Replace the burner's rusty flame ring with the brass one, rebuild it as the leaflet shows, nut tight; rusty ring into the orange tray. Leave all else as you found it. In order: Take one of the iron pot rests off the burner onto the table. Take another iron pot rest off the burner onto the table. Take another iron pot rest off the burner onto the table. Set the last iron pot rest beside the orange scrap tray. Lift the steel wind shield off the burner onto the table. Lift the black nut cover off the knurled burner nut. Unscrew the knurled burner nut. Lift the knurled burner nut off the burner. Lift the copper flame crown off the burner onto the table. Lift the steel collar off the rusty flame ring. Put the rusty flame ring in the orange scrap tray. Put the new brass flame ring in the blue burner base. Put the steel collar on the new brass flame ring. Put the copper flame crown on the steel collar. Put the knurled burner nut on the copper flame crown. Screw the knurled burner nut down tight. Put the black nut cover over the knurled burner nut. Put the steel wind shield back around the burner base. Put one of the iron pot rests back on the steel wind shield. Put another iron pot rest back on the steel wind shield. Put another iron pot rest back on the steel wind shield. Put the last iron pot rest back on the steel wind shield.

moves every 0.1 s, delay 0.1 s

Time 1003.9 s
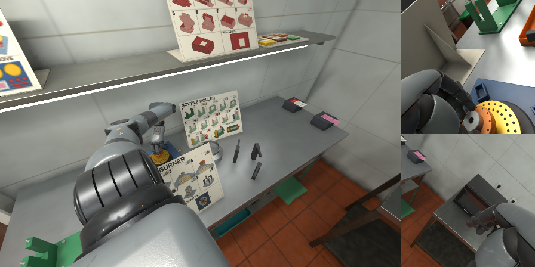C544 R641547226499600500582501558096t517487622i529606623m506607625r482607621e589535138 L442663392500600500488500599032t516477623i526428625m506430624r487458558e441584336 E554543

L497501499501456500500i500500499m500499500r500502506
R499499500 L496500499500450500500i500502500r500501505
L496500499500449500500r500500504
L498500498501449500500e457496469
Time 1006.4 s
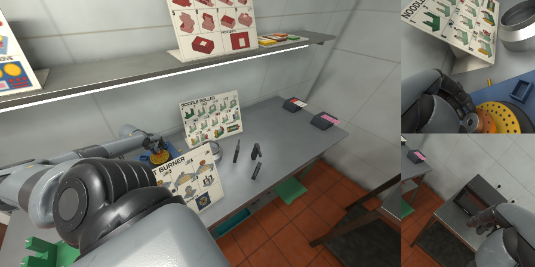C544 R641546226499600500582501558096t517487622i529606623m506607625r482607621e589535139 L442663391500600500448500415025t517475623i525433624m506434625r487460567e403578293 E554543

L500500500500511500500i500504500m500505500
L499500500500517500500t500499500i500501500m500501500
L499500500499525500500t502482495i499509497m500508496r500500498e506503512
L500500500499531500500t504467487i499517494m500516492r500500497e512521510
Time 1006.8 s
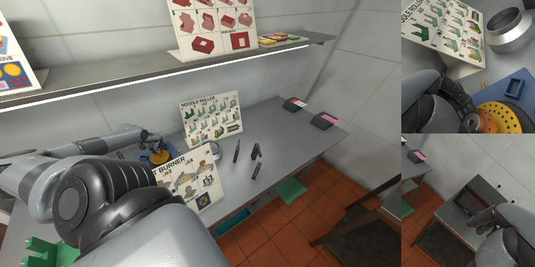C544 R641547226499600500582501558096t517487622i529606623m506607625r482607621e589535138 L441663391500600500423500436020t517472623i525434625m506437624r487460566e404576298 E554543

L500500499499535500500t505459480i498523490m500520489
L500499500499543500500i498523491m500518491r500500497
L500500500500550500500t506460481i498524491m500521490r500500497
L500499500500552500500
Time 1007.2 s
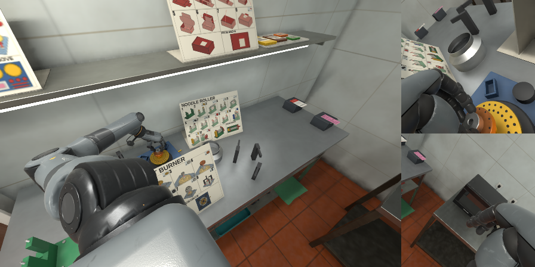C544 R641547226499600500582501558096t517487622i529606623m506607625r482607621e589535138 L442664391501600501400501498018t514471623i525435624m506438624r487460562e413584309 E554543

L500499500499552501500t508460480r500500497
L501500501499552501500r500500497e540497546
L500500501499552501500
L500499500500552501500r500499498
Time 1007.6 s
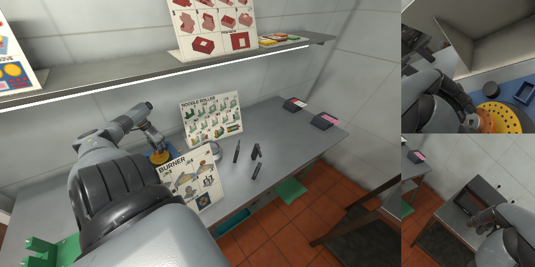C544 R641547226499600500582501558096t517487622i529606623m506607625r482607621e589535138 L442663391501600500428501570018t515471623i525435625m506439624r487460559e430584328 E554543

L500499500500552501500
L500499501500552502500
L500499500500549502500m500519490r500499499
L500499500500537501500
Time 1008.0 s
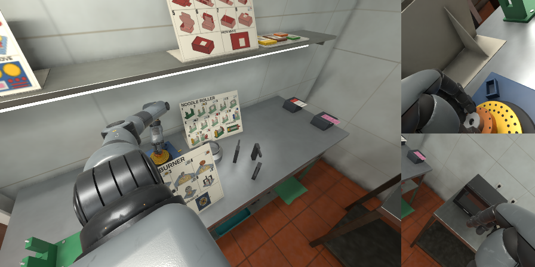C544 R641547226499600500582501558096t517487622i529606623m506607625r482607621e589535138 L442663391501600500487500599018t518471623i525435625m506439624r487459558e440584334 E554543

L499499500500523501500
L499499500501512501500i498525490r500499499
hold
L499499501500501501500
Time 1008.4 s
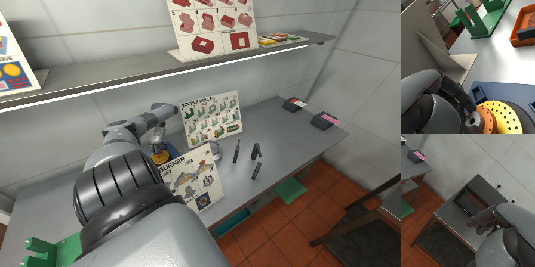C544 R641547226499600500582501558096t517487622i529606623m506607625r482607621e589535138 L442663391501600500508500600017t521471623i525434625m506440624r486458557e439584334 E554543

hold
Lt501461480i498526489
Lt500471488i498519493m500513493
L499499501501500501500t500491498i500506499m500504499
L499499502t500501500i500499500m500499500
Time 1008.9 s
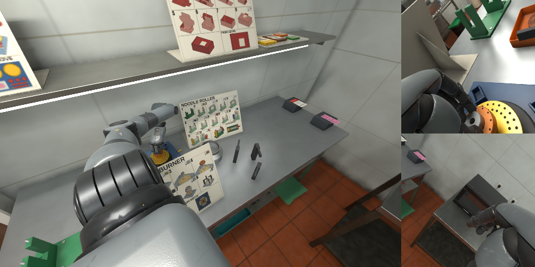C544 R641547226499600500582501558096t517487622i529606623m506607625r482607621e589535138 L442663391500600499508501600018t521471623i525433625m506440624r486457557e440584335 E554543

L498499502501499500500t500501500i500499500m500499500
L498500502501497500500t500502500i500499500m500499500
L498500501500496501500t500502499i500499499m500499499
L499500501500494501500t499506500i500496499m500493499r500501502
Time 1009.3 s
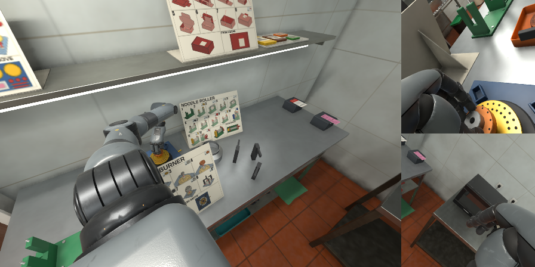C544 R641547226499600500582501558096t517487622i529606623m506607625r482607621e589535139 L442663392500600500504500600023t521473623i526430625m506436625r486457557e440584335 E554543

L499501501500489500500t498506501i500495499m500490499r500501505
L498500500500481500500t497504501m500490499r500503507
L498500500501467500500i500500501m500496500r500502506
L498500499501455500500t498500500i500503500m500500501r500501505e486496494
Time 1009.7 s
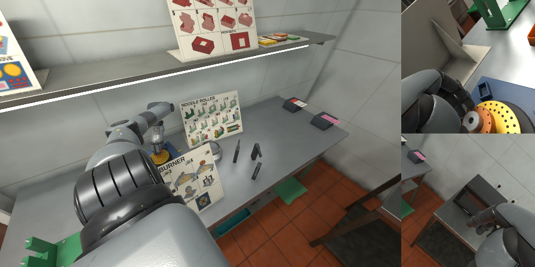C544 R641547226499600500582501558096t517487622i529606623m506607625r482607621e589535138 L442663392500600500464500593036t518478623i526426625m506426624r487460564e441584335 E554543

L498500499500449500500m500502501
L498500499501448500500t499500500r500499502
L499500498501449500500r500500501
L499499498501449499500r500500501
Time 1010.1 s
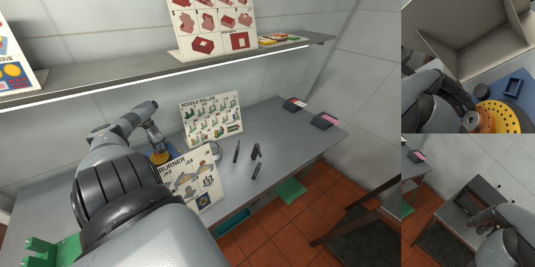C544 R641547226499600500582501558096t517487622i529606623m506607625r482607621e589535138 L441664391499600500413499550034t517478623i526428625m506428625r487460566e427583325 E554543

L499499498501448499500e458495457
L499499498501448500500
L500499498501449500500
L501500498502451500500e472484461
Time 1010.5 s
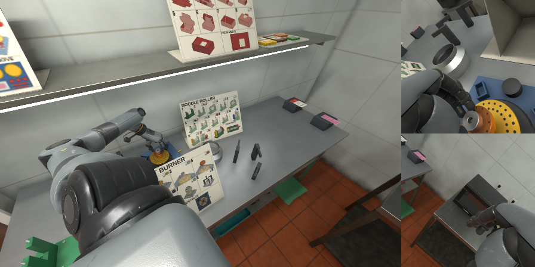C544 R641547226499600500582501558096t517487622i529606623m506607625r482607621e589535138 L441664391499600499404498473034t517478623i526428625m506428625r487460567e410580307 E554543

L501500498502458499500
L502500498502465499500
L502501498501469500500e490488485
L503500499501474499500e495505482
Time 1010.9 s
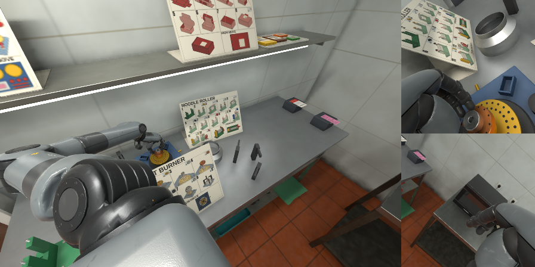C544 R641547226499600500582501558096t517487622i529606623m506607625r482607621e589535138 L441663390499600499437499422034t517478623i526428625m506428625r487460567e403573298 E554543

L503500500501479499500e500521479
L503500501501487500500
hold
hold
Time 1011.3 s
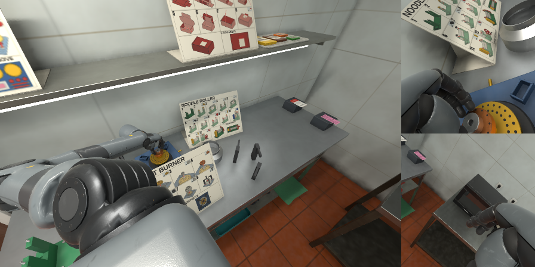C544 R641547226499600500582501558096t517487622i529606623m506607625r482607621e589535139 L442663391500600499451500413034t517478623i526428625m506428625r487460567e403579293 E554543

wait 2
Lt500499500i500501500m500502500
Lt500496500i500505500m500506500
L500499499500501500500
Lt500496500i500505500m500506500
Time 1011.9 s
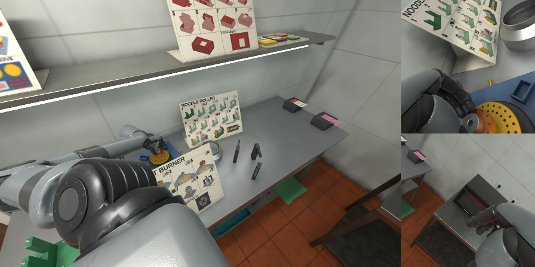C544 R641547226499600500582501558096t517487622i529606623m506607625r482607621e589535138 L442663391500600500450500413029t517476623i526431625m506431625r487460567e403579293 E554543

L500500500500501500500t500496500i500505500m500506500
L500500500500501500500t500496500i500505500m500506500
L499500500500501500500t500493498i500503499m500504498
L499501499500502500500t502476492i499511496m500511494r500500498
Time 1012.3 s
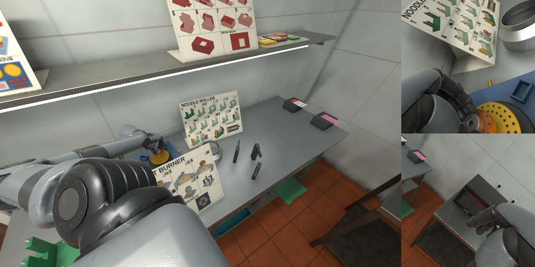C544 R641547226499600500582501558096t517487622i529606623m506607625r482607621e589535138 L442663391500600500449500414022t517474624i525435625m506436626r487460567e403578293 E554543

L499501499500504500500t505461483i499519493m500518490r500500497
L500500500500505500500t506459479i498521491m500520489
L500500500500510500500t506459479i498523491m500521489r500500497
L500500500500516500500m500522489r500500497
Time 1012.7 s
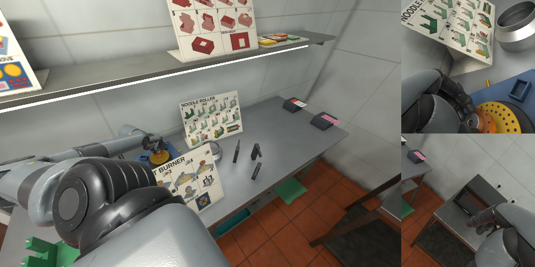C544 R641547226499600500582501558096t517487622i529606623m506607625r482607621e589535138 L442663391500600500443500418018t517470623i525435624m506437624r487460564e403575296 E554543

L500500501499524501500t505460480i498524491e506507510
L500500500499530501500t503461480r500500497e511521510
L501500499500525499500
L501500499500512499500
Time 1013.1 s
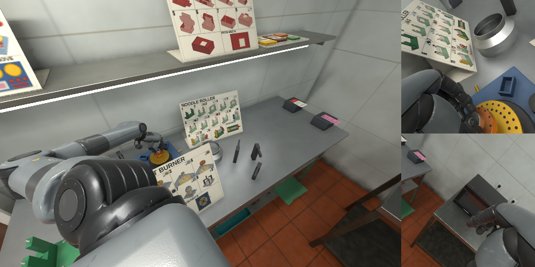C544 R641547226499600500582501558096t517487622i529606623m506607625r482607621e589535138 L441663391500600500416500446017t522470623i525434625m506438624r487460560e406580299 E554543

Lt499461480i498525490m500519489r500499497
hold
hold
L502500498499512500500
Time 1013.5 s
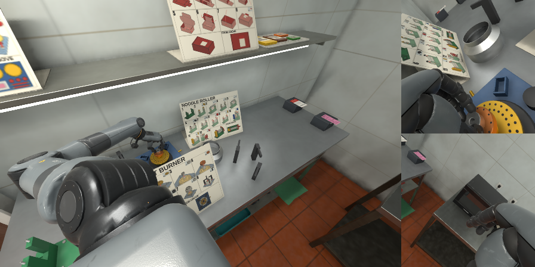C544 R641547226499600500582501558096t517487622i529606623m506607625r482607621e589535138 L441663391500600500415500448017t522470623i525434625m506439624r487459557e407580300 E554543

L501500499499529500500t497461481r500498499
L502500499499528500500
L502499498500514500500
hold
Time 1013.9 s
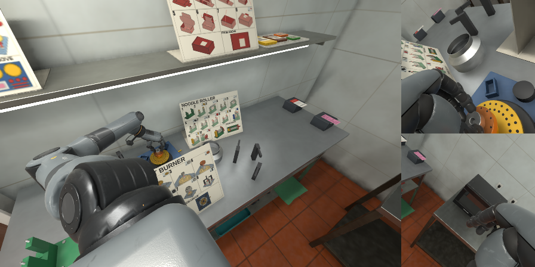C544 R641547226499600500582501558096t517487622i529606623m506607625r482607621e589535138 L441663391500600500403500476017t522470623i525433625m506439624r486457556e411583306 E554543

hold
L501500498499519500500t496461481i498526490m500518490
L502500498499534500500
L502500498499525500500
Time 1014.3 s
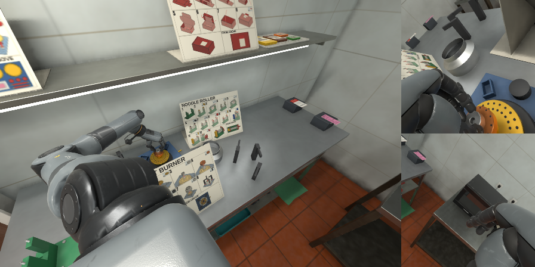C544 R641547226499600500582501558096t517487622i529606623m506607625r482607621e589535138 L442663392500600501400500500017t522469623i525433625m506439624r486457556e416584312 E554543

Lt494462481
hold
hold
L501499496t497470487i498521493m500513493
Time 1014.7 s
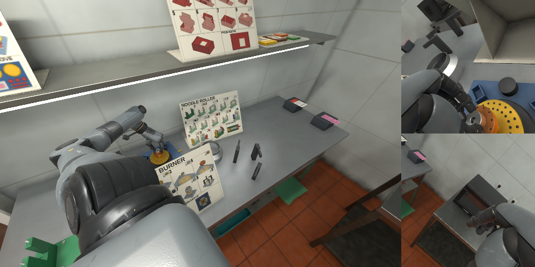C544 R641547226499600500582501558096t517487622i529606623m506607625r482607621e589535138 L442663392500600501400500507017t523469622i525433625m506440625r486457556e417584314 E554543

Lt497489497i500507498m500505498
Lt500501500i500499500m500499500
Lt499501500i500499500m500498500
L501499497t499501500i500498500m500497500
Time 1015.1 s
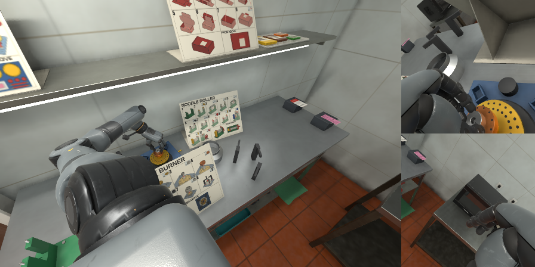C544 R641547226499600500582501558096t517487622i529606623m506607625r482607621e589535138 L442663391500600501400500508019t524471623i525432625m506440625r486457556e417584314 E554543

L501497497t499501500i500498500m500497500
L500490498t498504500i501495500m500493500r500501502
L500484499t496511500i501490500m500485499r500501505
L503482496t495515500i501486499m500482499r500501505
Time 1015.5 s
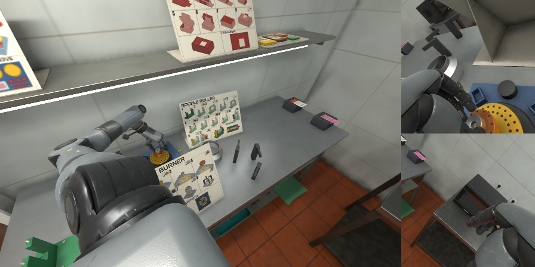C544 R641547226499600500582501558096t517487622i529606623m506607625r482607621e589535138 L442660391500600500400500509027t523474623i526428625m506434625r486457557e415582314 E554543

R500500501 L506486491500498500500t496516501i501486500m500483500r500501505e487489489
L513500482500494500500t497510500i501492499r500501505
L521513473500491500500i500497500r500501505
R500500498 L525520468500490500500
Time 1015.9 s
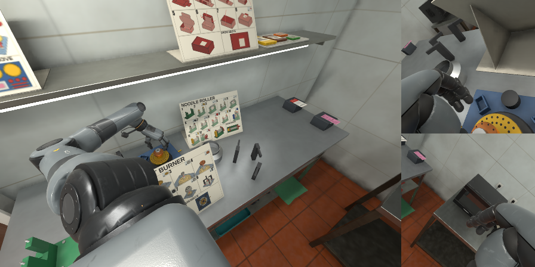C544 R641547226499600500582501558096t517487622i529606623m506607625r482607621e589536138 L446657385500600500400500502060t518491624i527414625m506415625r487459564e409580305 E554543

L524522468500490500500t499501500
L520525474500492500500
L514527482500495499500e499507490
L508524491500497499500
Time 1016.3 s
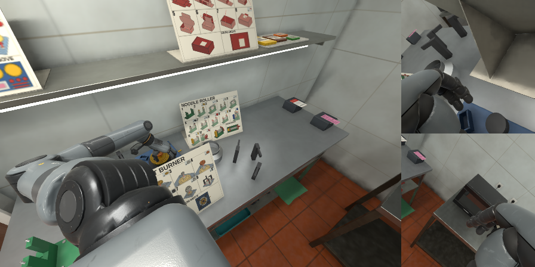C544 R641547226499600500582501558096t517487622i529606623m506607625r482607621e589535139 L456669372500600500401500488062t517492623i527414625m506414625r487459566e406582297 E554543

L503519497
L500510499
hold
hold
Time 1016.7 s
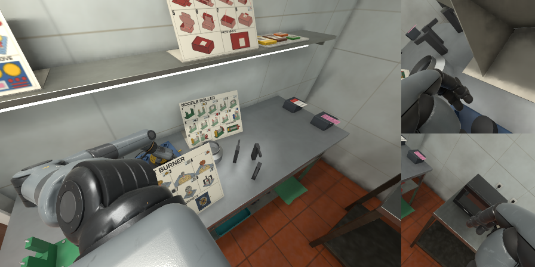C544 R641547226499600500582501558096t517487622i529606623m506607625r482607621e589535138 L457674371500600500401500487062t517492623i527414625m506414625r487459566e407585296 E554543

hold
L501506500t500497500i500503500m500503500
L501512501t500494500i500505500m500505500
L500517501m500505500
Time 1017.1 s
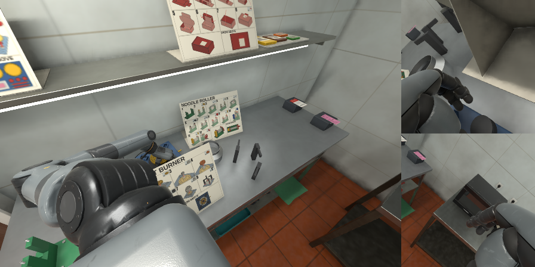C544 R641547226499600500582501558096t517487622i529606623m506607625r482607621e589535139 L457676371500600500401500487059t517491623i527415625m506416625r487459566e408586297 E554543

L499519500t500495500i500505500m500505500
L500516500t500496500i500505500m500505500
L500510500t500496500i500505500m500505500
L499505499t500496500i500505500m500505500
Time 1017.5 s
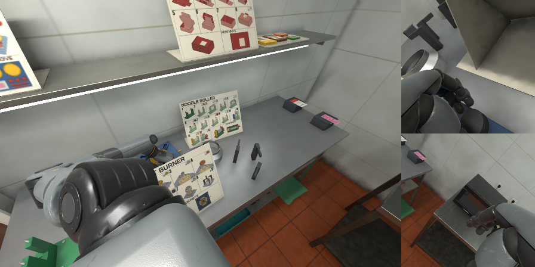C544 R641547226499600500582501558096t517487622i529606623m506607625r482607621e589535138 L457683371500600500401500487047t517485623i526422625m506422625r487459566e411590298 E554543

Lt500496500i500505500m500505500
L500500500t500496500i500505500m500505500
Lt500496500i500505500m500505500
Lt500496500i500505500m500500499
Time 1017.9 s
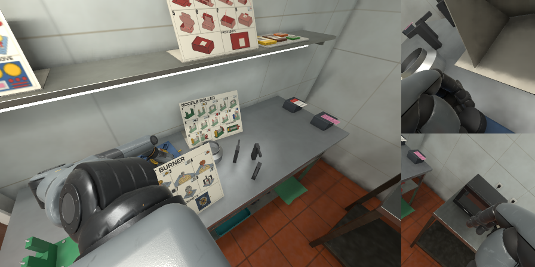C544 R641547226499600500582501558096t517487622i529606623m506607625r482607621e589535138 L457684371500600500401500487037t517481624i526427625m506427625r487459566e411590298 E554543

Li500502500m500502499
Lt501487498i500506499m500507498r500500498
Lt502478494i499510497m500512496r500500497
L500498500t501483496i499509498m500509498
L500491500t501481495i499511497m500511497r500500497
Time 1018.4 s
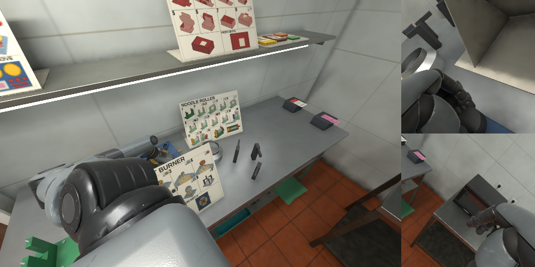C544 R641547226499600500582501558096t517487622i529606623m506607625r482607621e589535138 L457683371500600500401500487033t517478623i526429625m506429624r487459564e411590298 E554543

L500481500r500500497
L501471499
L501465500t502479495i499511498m500511497r500500497
L500463501t503476493i499512497m500512496e489478498
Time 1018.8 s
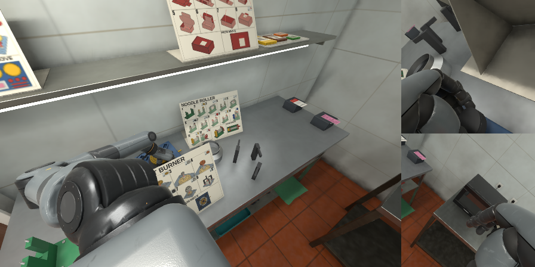C544 R641547226499600500582501558096t517487622i529606623m506607625r482607621e589535138 L457672371500600500401500487033t516478623i526430624m506429625r487459561e407584296 E554543

L499465502t503474493i499513497m500513496r500499497
L496470506
L491477512r500499498
L484483521500500500500r500499498
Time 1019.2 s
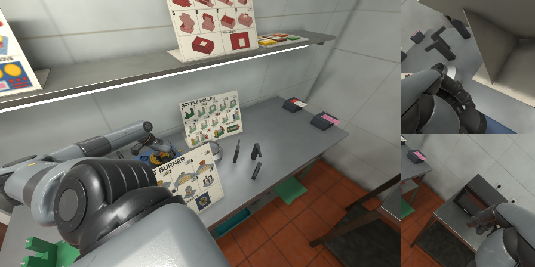C544 R641547226499600500582501558096t517487622i529606623m506607625r482607621e589535138 L455659374500600500401500487032t516478623i526430625m506430625r487458558e404578296 E554543

L478489529
L474495533
L474499532
L481503524
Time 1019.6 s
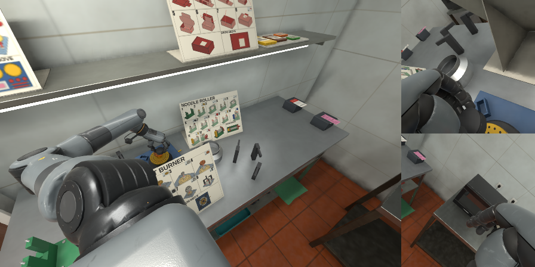C544 R641547226499600500582501558096t517487622i529606623m506607625r482607621e589535138 L443656388500600500401500487032t516478623i526430625m506430625r486457556e409580304 E554543

R500500500 L490506513e508501513
L496504504
hold
hold
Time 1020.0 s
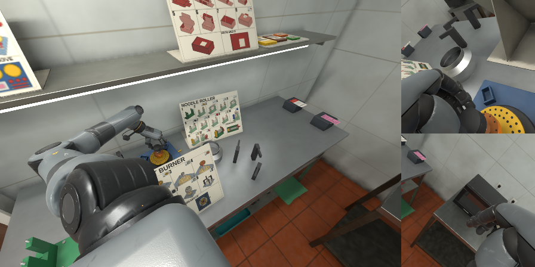C544 R641547226499600500582501558096t517487622i529606623m506607625r482607621e589535138 L442658391500600500401500487032t516478623i526430625m506430625r486457556e411581308 E554543

hold
L500507500
L500513500
L500512500
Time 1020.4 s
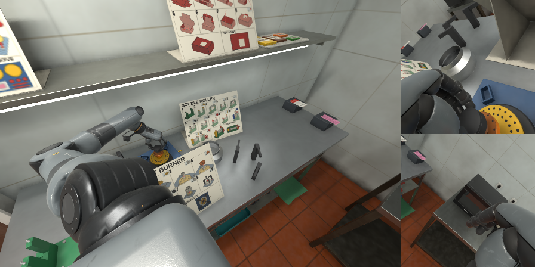C544 R641547226499600500582501558096t517487622i529606623m506607625r482607621e589535138 L442662391500600500401500488032t516478623i526430625m506430625r486457556e412582308 E554543

L500509500
L500505499
hold
hold
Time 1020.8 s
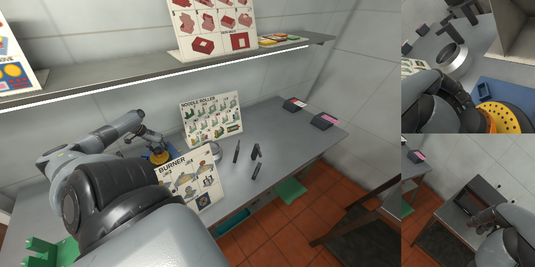C544 R641547226499600500582501558096t517487622i529606623m506607625r482607621e589535138 L442664391500600500401500487032t516478623i526430625m506430625r486457556e413583309 E554543

Lt504474493
hold
hold
hold
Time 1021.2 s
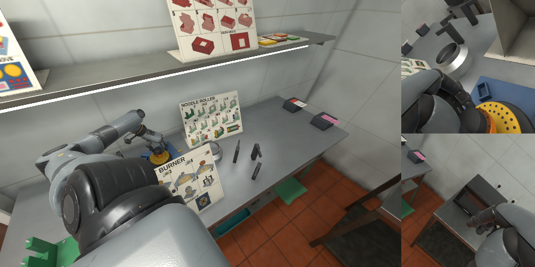C544 R641547226499600500582501558096t517487622i529606623m506607625r482607621e589535138 L442664390500600500401500487032t517478624i526430625m506430625r486457556e412583309 E554543

L500500500t502480495i499510498m500510497
L500501500t501493499i500503499m500503499
Lt500501500i500499500m500499500
L500499500t500501500i500499500
